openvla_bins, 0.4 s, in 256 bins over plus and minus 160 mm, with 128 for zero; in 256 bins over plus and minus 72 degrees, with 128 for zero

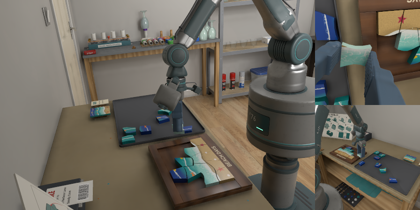R 71 80 926, 5 97 23, -12 23 -97, 45. Base. Camera 515, -8 -91 -40

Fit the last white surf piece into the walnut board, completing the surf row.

146 150 86 126 108 119 113 128 128 128
